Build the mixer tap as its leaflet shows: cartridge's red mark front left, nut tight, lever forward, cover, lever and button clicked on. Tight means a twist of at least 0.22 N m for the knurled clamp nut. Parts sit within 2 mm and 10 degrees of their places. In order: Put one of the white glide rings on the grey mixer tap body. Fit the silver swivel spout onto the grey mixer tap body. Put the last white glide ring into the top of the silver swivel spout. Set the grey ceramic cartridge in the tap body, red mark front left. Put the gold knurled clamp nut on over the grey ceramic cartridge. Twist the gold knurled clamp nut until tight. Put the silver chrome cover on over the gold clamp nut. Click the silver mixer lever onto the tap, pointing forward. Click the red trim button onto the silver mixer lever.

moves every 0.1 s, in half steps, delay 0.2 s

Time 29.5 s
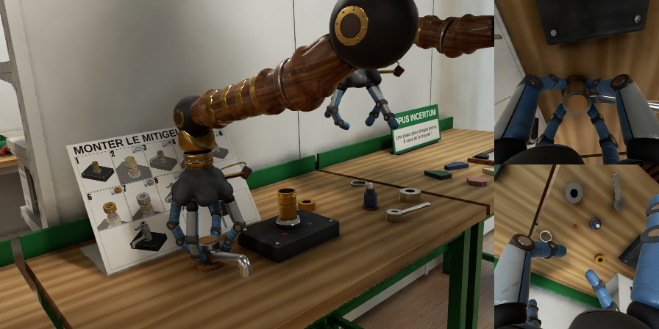C514 R574551554500600500409500460058t500461669i646500658m500539670r354500657e635493470 L472596465500600500597500475057t500537679i539500679m500461679r461500679e541492394

Lt500495500i496500500m500504500r505500500
Lt500500499i495500500m500505500
Lt500501499i495500500m500505500r505500500
Li499500500m500499500r499500500
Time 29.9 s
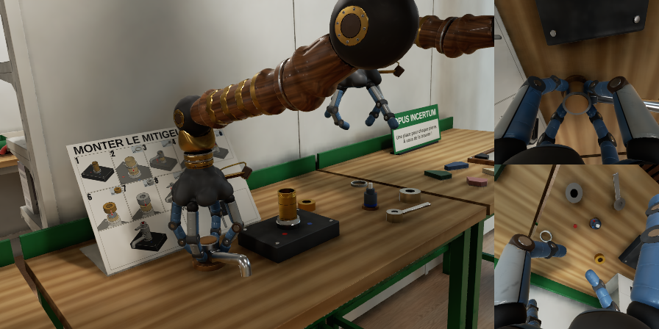C514 R574551554500600500409500460058t500461669i646500658m500539670r354500657e635493470 L472596465500600500597500475048t500534679i534500679m500466679r466500679e542492394

Lt500490496i490500495m500510495r511500495
Lt500481493i479500490m500521490r522500489
Lt500476489i471500484m500529484r531500483
Lt500478490
L501494498
L500478500r529501485
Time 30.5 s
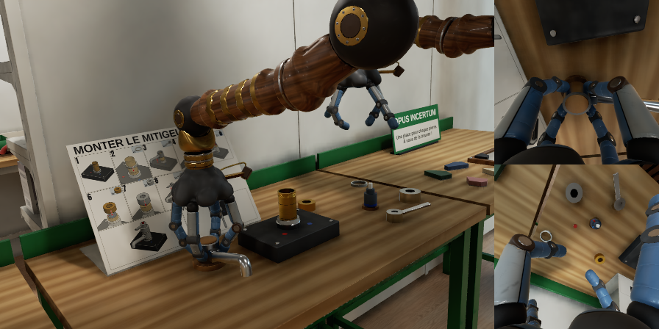C514 R574551554500600500409500460058t500461669i646500658m500539670r354500657e635493470 L472596465500600500597500475044t500531678i532500678m500468678r468500678e542492394

L500456500
L503440500
L510432503
L533434517500498500500
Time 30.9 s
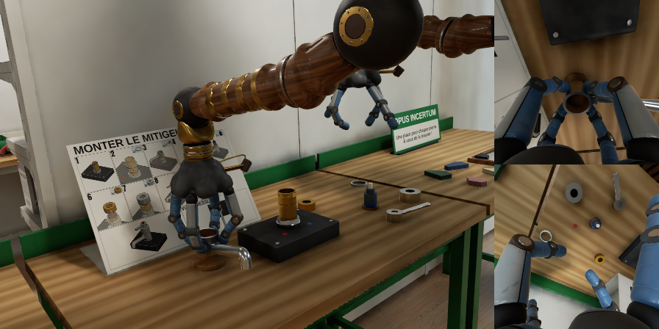C514 R574551554500600500409500460058t500461669i646500658m500539670r354500657e635493470 L472590465500600500597500475044t500531679i531500678m500468678r468500678e543492393

L556438529498496499500
L574444533497494497500
L580448538498492499500
L583452541498492499500
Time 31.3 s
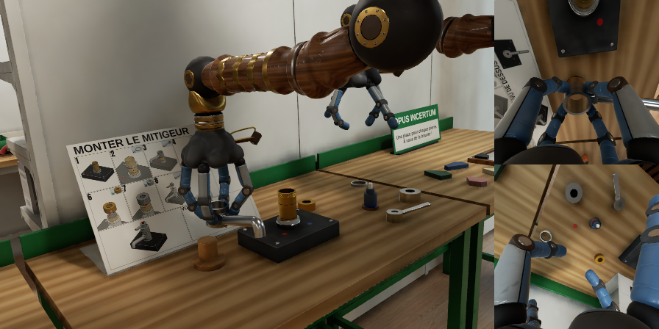C514 R574551554500600500409500460058t500461669i646500658m500539670r354500657e635493470 L480576469500600500597500477044t500531679i531500678m500468678r468500678e547493390

L584456539497492497500
L584462539497492497500
L585470542497492497500
L583478541500494497500
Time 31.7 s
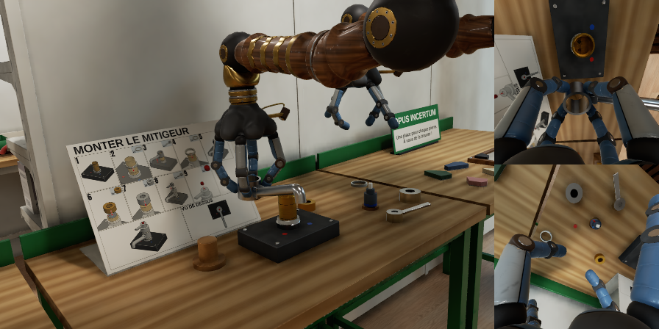C514 R574551554500600500409500460058t500461669i646500658m500539670r354500657e635493470 L498566479500600499599500484044t500531679i531500678m500468678r468500678e551493389

L574488536500494497500
L550502524
L527510512498498499500
L509510502
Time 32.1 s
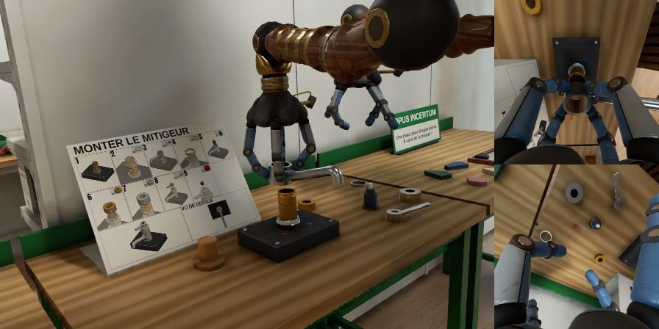C514 R574551554500600500409500460058t500461669i646500658m500539670r354500657e635493470 L516563488501600498599499489044t500531679i531500678m500468678r468500678e552493391

L501504498
L501500496501500498500
hold
Lt500479489i473502485m500527486r529500484
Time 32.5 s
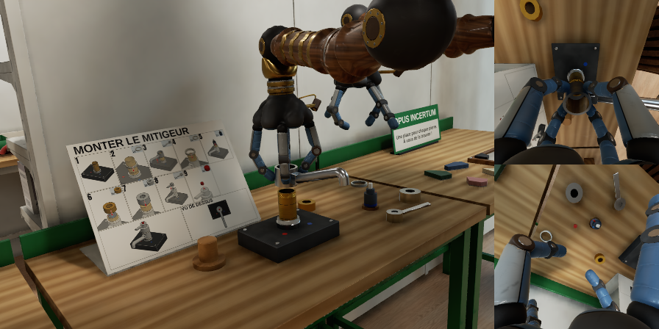C514 R574551554500600500409500460058t500461669i646500658m500539670r354500657e635493470 L517565489501600498599499489044t500531679i531500678m500468678r468500678e552493392

L501498498
hold
hold
L500500497498500499500
L500502497498500496500
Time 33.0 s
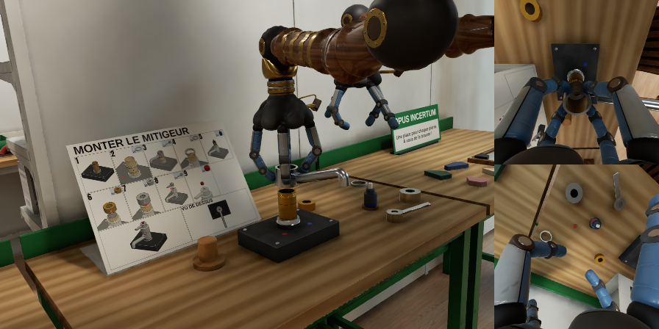C514 R574551554500600500409500460058t500461669i646500658m500539670r354500657e635493470 L517565488501600498599499489044t500531679i531500678m500468678r468500678e552493391

L498506499498500496500
L498508499498500496500
L498508499
L498508499
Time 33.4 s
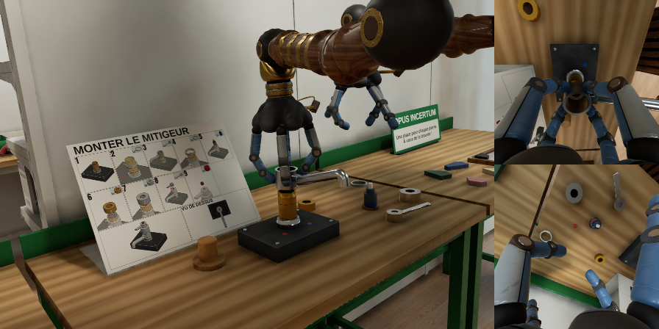C514 R574551554500600500409500460058t500461669i646500658m500539670r354500657e635493470 L517566488503600497599496489044t500531679i531500678m500468678r468500678e551493392

L500508497
L500508497
L501510498
L501510498
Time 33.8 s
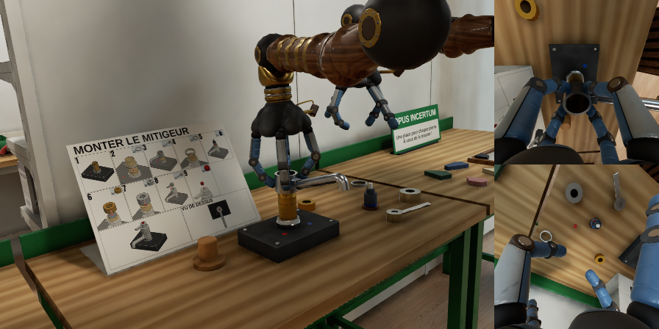C514 R574551554500600500409500460058t500461669i646500658m500539670r354500657e635493470 L517568488504600497599496489044t500531679i531500678m500468678r468500678e551493393

L501508498
L501508498
L501508498
L501508498
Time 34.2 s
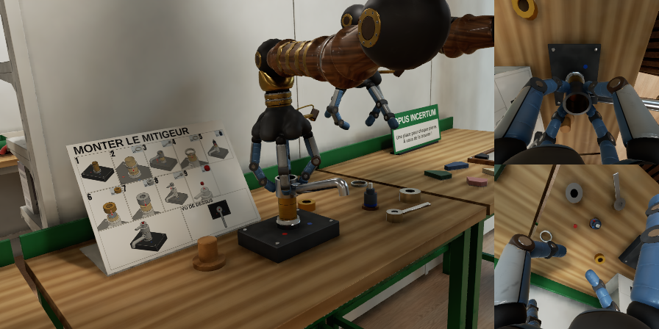C514 R574551554500600500409500460058t500461669i646500658m500539670r354500657e635493470 L517571488504600497599496489044t500531679i531500678m500468678r468500678e550493393

L501508498
L501508498
L501508498
L501508498
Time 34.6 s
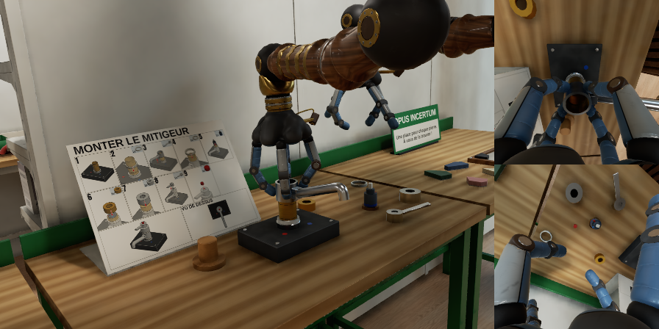C514 R574551554500600500409500460058t500461669i646500658m500539670r354500657e635493470 L517574488504600497599496489044t500531679i531500678m500468678r468500678e550493393

L500510497
L500510497m500527487
L501508498
L501508498r530501484
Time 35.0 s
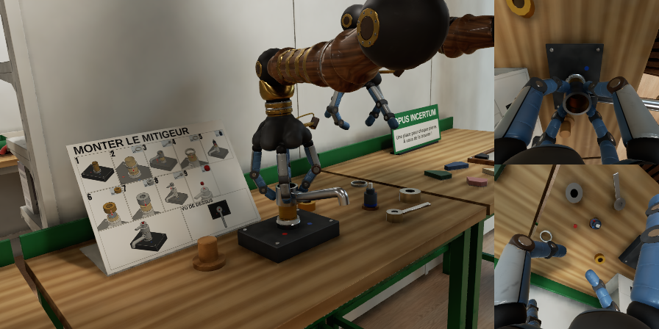C514 R574551554500600500409500460058t500461669i646500658m500539670r354500657e635493470 L517576488504600497599496489044t500531679i531500678m500468678r468500678e550493393

L501508498
L501512498
L501516498
L501522498
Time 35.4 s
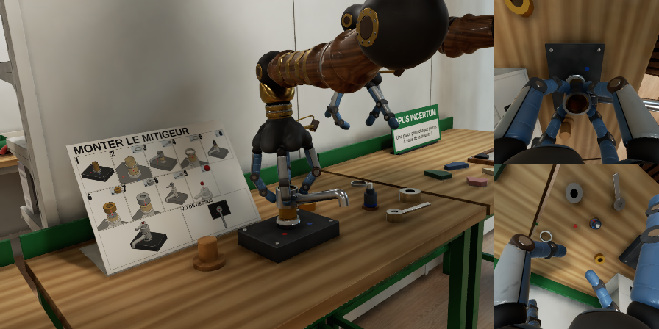C514 R574551554500600500409500460058t500461669i646500658m500539670r354500657e635493470 L517577489504600497599496489044t500531678i531500678m500468678r468500678e550493394

L501526498i473500485m501528485r529500484
L500498500
L501498498
hold
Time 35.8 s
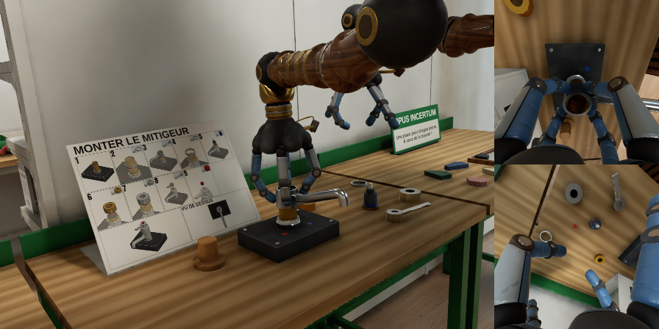C514 R574551554500600500409500460058t500461669i646500658m500539670r354500657e635493471 L517577489504600497599496489044t500531678i531500677m499468677r468500678e549493394

hold
L501500498
hold
hold
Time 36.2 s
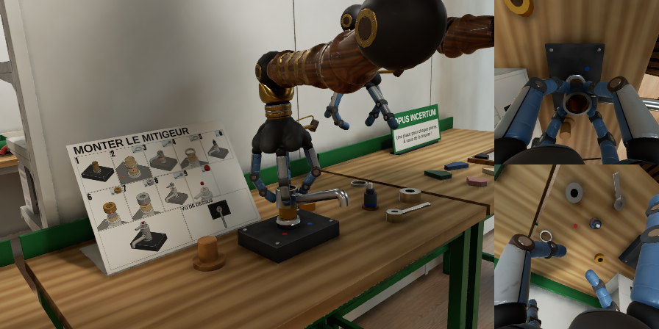C514 R574551554500600500409500460058t500461669i646500658m500539670r354500657e635493471 L517577489504600497599495489044t500531678i531500677m499468677r468501678e550493394

L501504498
L501510498
L501514498
L501518498
L501522498
L501526498
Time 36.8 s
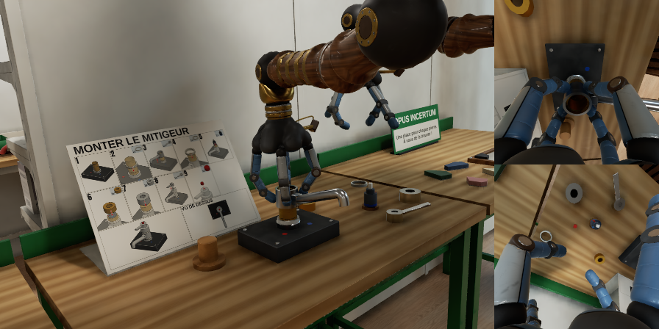C514 R574551554500600500409500460058t500461669i646500658m500539670r354500657e635493470 L517577489504600497599496489043t500531678i531500677m499468677r468501678e550493394

L501532498
L500500500
L500490500
L501486498
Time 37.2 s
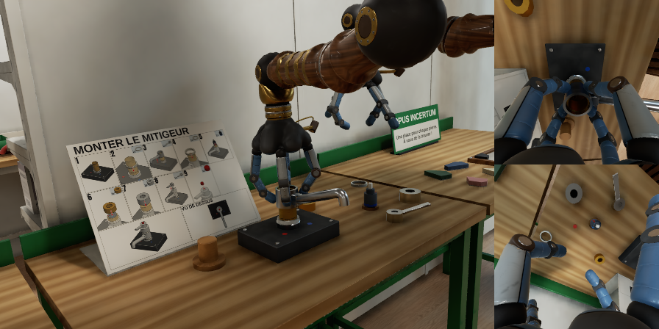C514 R574551554500600500409500460058t500461669i646500658m500539670r354500657e635493471 L517579489504600497599495489044t500532678i530500677m499469677r467501677e549493395

hold
hold
hold
hold
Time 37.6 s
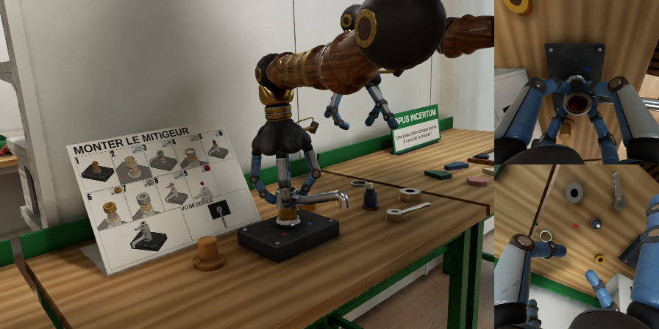C514 R574551554500600500409500460058t500461669i646500658m500539670r354500657e635493470 L517578489504600497599495489044t500532679i530500677m499469677r467501678e550493394

L501500498
L501504498
L501508498
L501510498
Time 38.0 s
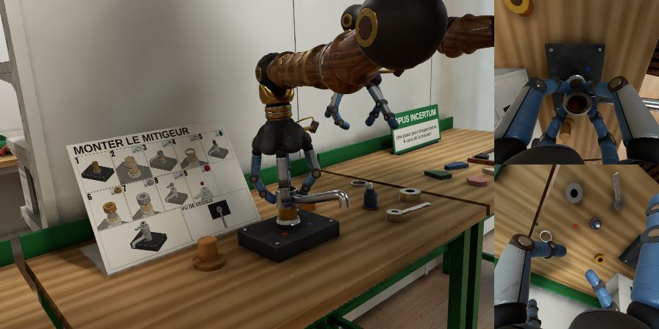C514 R574551554500600500409500460058t500461669i646500658m500539670r354500657e635493470 L517578489504600497599496489044t500532679i530500677m499469677r467501678e550493394

L501508498
L501508498
L501510498
L500510500
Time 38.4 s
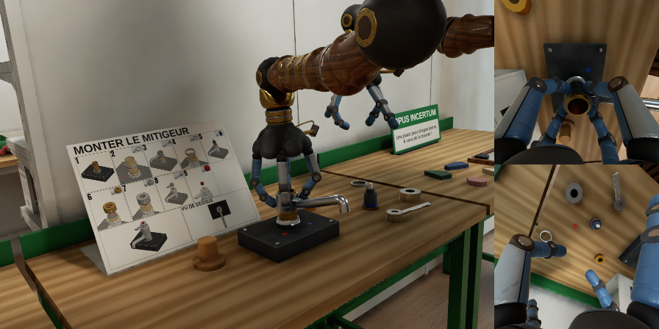C514 R574551554500600500409500460058t500461669i646500658m500539670r354500657e635493470 L517581489504600497599496489044t500532679i530500677m499469677r467501678e550493394

L500508500
L500508500
L500508500
L500506500
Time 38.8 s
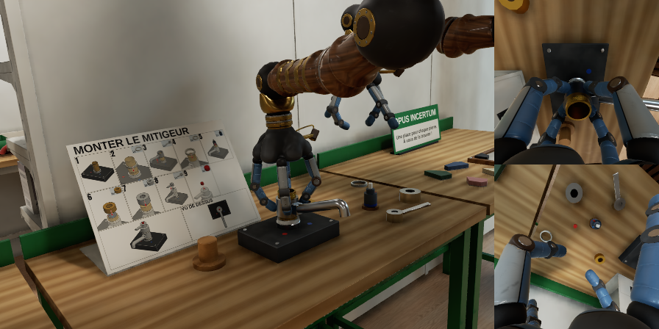C514 R574551554500600500409500460058t500461669i646500658m500539670r354500657e635493470 L517583489504600497599496489044t500532679i530500677m499469677r467501678e549493395

hold
hold
hold
R505516512500502500500t500503497m500499499 Lt500489495i486500494m501515494r516499493
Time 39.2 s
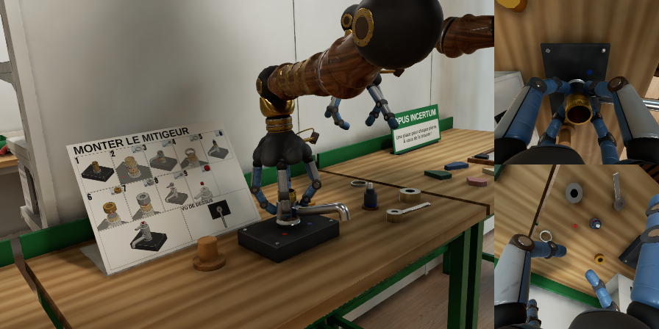C514 R574551554500600500409500460058t500461669i646500658m500539670r354500657e635493470 L517585489504600497599495489044t500532679i530500677m499469677r467501678e549493395

R510536532t500505498i498500501m500494498r502500502 Lt500501500i499500500m500501500r501500500
R516554550500504500500t500501498i500500499m500498497r500500501 L500496500i501500500m500499500r499500500
R518570562t500502499i500500501m500496498r501500501 Lt500501500i501500500m500499500r499500500
R520578566502504501500t500506497i497500503m500490495r504500504 Lt500501499i502500499m500498499r499500499
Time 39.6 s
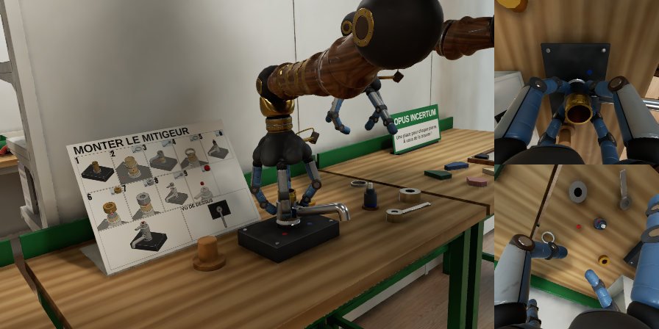C514 R575556559500600500408500461052t500465667i644500659m500536669r354500658e636493474 L517585489504600497599496489046t500534679i531500678m499468678r466501678e549493395

R520580566502506501500t500501499i501500500m500501500r500500499 L501494498t500502499i503500499m500498499r499500499
R518580565502506501500t500502499i497500503m500495497r500500499 L500474497t500509499i508500500m501491500r493499499
R518582562502506501500t500497499i502500498m500504498r496500497 L498452496t500508500i508500502m501491501r492499500
R516582553t500497500m500504500 L495436493i507500502m501494502r492499501
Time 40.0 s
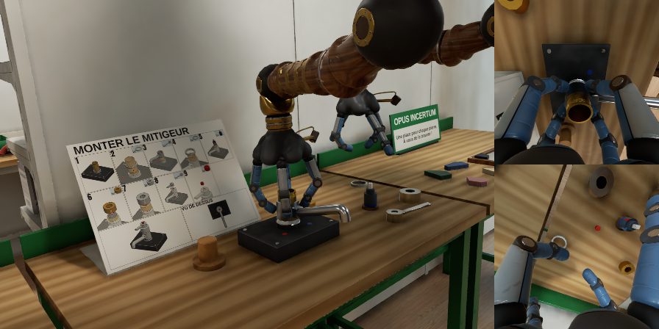C514 R579575574501600499407501464044t500468665i644500659m500531666r357500660e639491488 L517583489504600497599496489051t500536678i534500677m498466677r463501678e549493395

R514576546503504503500 L489428488t500501501r498499501
R510556529t500499500 L461434475i502500501m501499501
R505534512 L431444461500500500500i502500500r502500500
R500516500 L415456449
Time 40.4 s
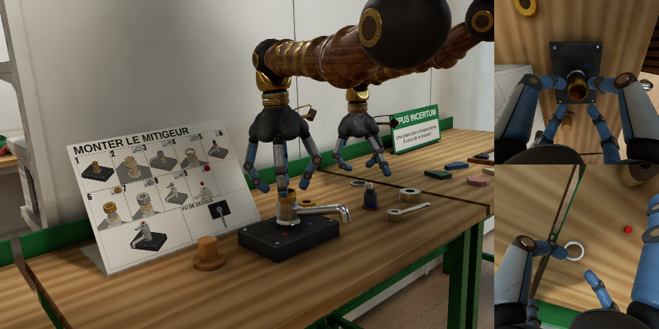C514 R582592586501600499405501467051t500464665i645500658m500535665r354500657e638486505 L514569488504600498599496489065t500543679i541500678m499458679r455500679e550493392

R500504497 L407466446499500502500
L406472444
L406476447500500503500
L406478447
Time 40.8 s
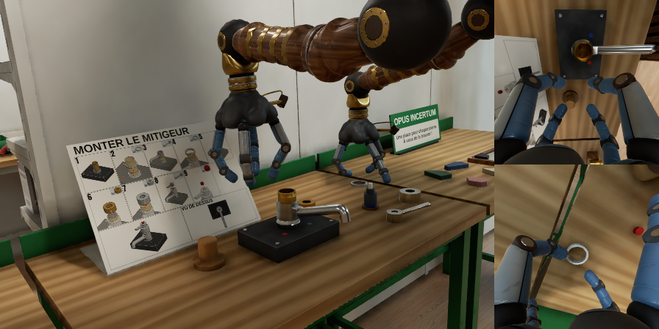C514 R582596587500600500405500467051t500465665i646500658m500536665r354500657e637485508 L493559476503600498599496489065t500543679i543500678m500458679r457500679e549493390

L404480446
R500498497 L403482447500498503500
L404484446
L404486446500500503500
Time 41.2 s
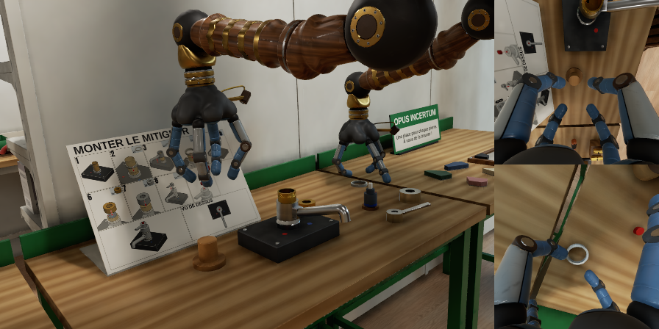C514 R582596587500600500405500468051t500465665i646500658m500536665r354500657e637485507 L472555464502600499599498489065t500543679i543500678m500458679r457500679e544493392

L406486447
L410488448500500503500
L416488453
L439490464500500503500
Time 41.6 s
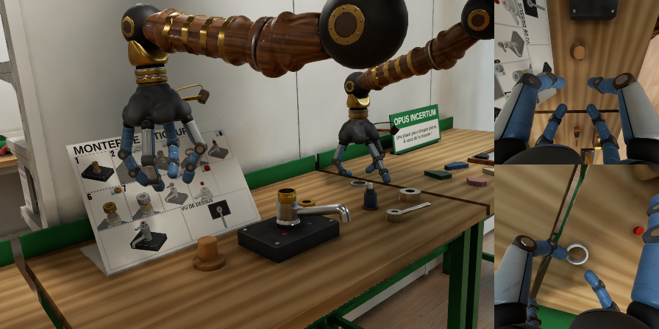C514 R582596587500600500405500467051t500465665i646500658m500536665r354500657e637485507 L451552453501600500599499489065t500543679i543500678m500458679r457500679e536491395

L462494476
L483496489
hold
hold
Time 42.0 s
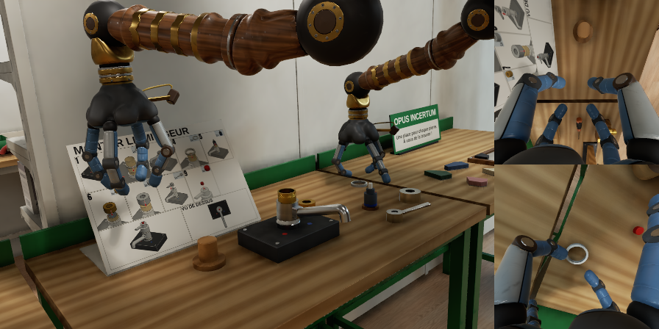C514 R582596587500600500405500467051t500465665i646500658m500536665r354500657e637485507 L441551448501600500599499489065t500543679i543500678m500458679r457500679e531490396

hold
hold
hold
R500498497
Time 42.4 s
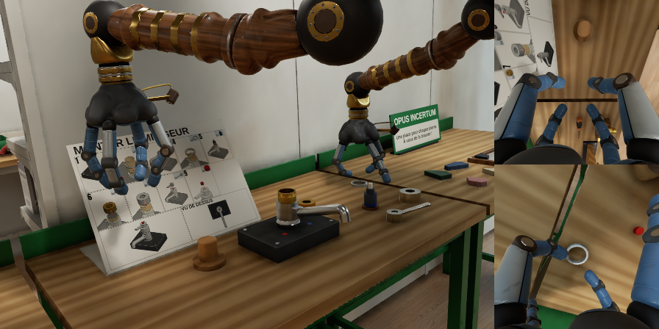C514 R582596587500600500405500467051t500465665i646500658m500536665r354500657e637485507 L441551448500600500599500489065t500543679i543500678m500458679r457500679e531490396

R498498496
hold
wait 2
R501510496e500492516
R501524496
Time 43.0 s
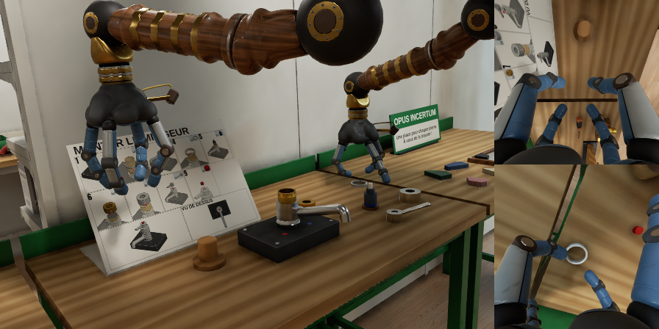C514 R582596587500600500405500467051t500465665i646500658m500536665r354500657e637485507 L441551448500600500599500489065t500543679i543500678m500458679r457500679e531490396

R504530498
R501530498
R500526497
R501516498
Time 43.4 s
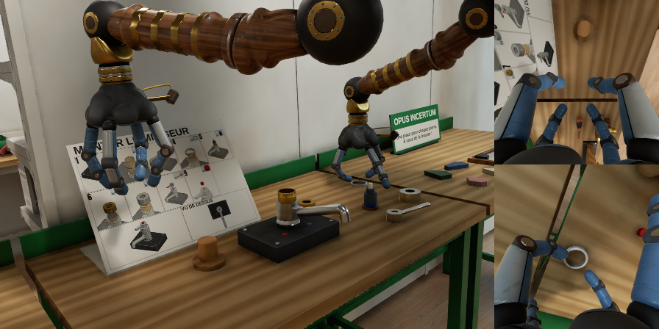C514 R582601586500600500405500468051t500465665i646500658m500536665r354500657e637484510 L441551448500600500599500489065t500543679i543500678m500458679r457500679e531490396

R503506497
hold
hold
Rm500501501
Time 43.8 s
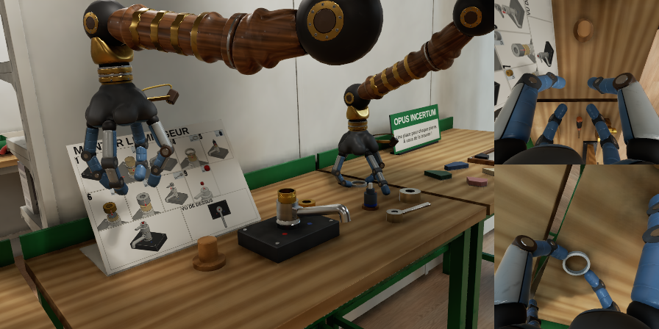C514 R582605586500600500405500467051t500465665i646500658m500535665r354500657e635483512 L441551448500600500599500489065t500543679i543500678m500458679r457500679e531490396

Rt500503498m500497498
R503502497t500506498m500495498
Rt500504499
Rt500499501m500499500
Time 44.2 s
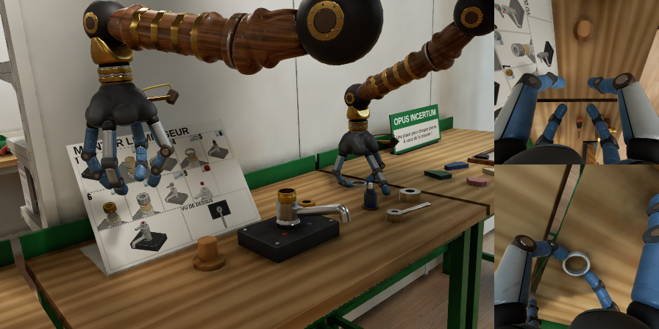C514 R582605586500600500405500468047t500467663i646500658m500534664r354500657e635483512 L441551448500600500599500489065t500543679i543500678m500458679r457500679e531490396

Rt500501500i497500503m500496498r504500503
Rt500503499i492500506m500493497r507500506
Rr508500506
Rt500504497i492500506m500492496r508500506
R500496497t500504496i492500506r508500506
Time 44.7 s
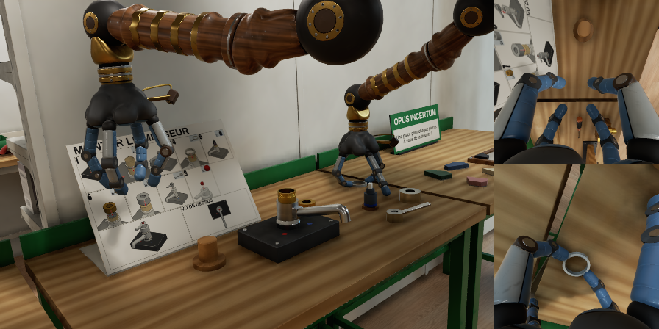C514 R582605586500600500405500467046t500467664i641500662m500533663r358500661e635483512 L441551448500600500599500489065t500543679i543500678m500458679r457500679e531490396

R498478496i492500505r508500505
R494458492i492500505m500493496r508500505
R478442476t500504498i492500505r508500505
R461434459500502500500i492500504r508500505
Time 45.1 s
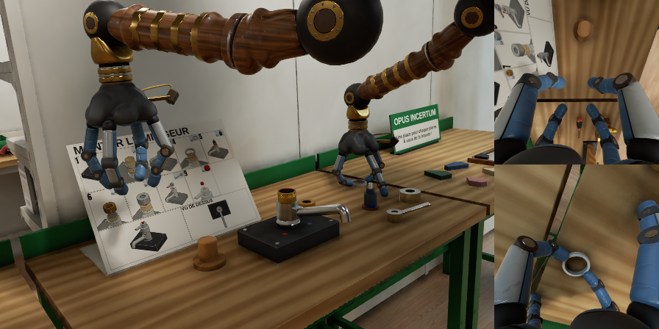C514 R582604586500600500405500467045t500467662i633500667m500533663r366500667e636483511 L441551448500600500599500489065t500543679i543500678m500458679r457500679e531490396

R447436445i492500504r508500504
R438444437500502500500i493500504r508500504
R434454432r507500504
R434460429498502499500i496500503r505500503
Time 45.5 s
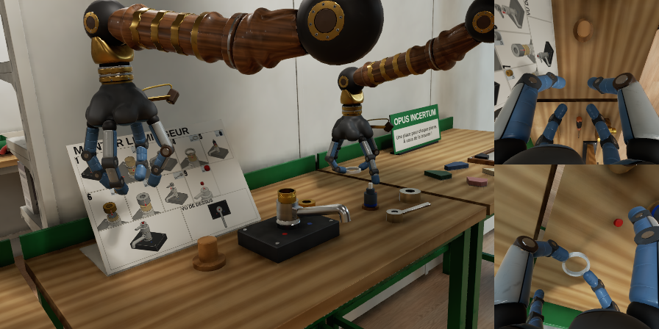C514 R574590578500600500405500468046t500467663i623500673m500532663r376500673e637487501 L441551448500600500599500489065t500543679i543500678m500458679r457500679e531490396

R435464425i495500503r504500502
R438468425500502500500
R441470421
R440472419499502502500
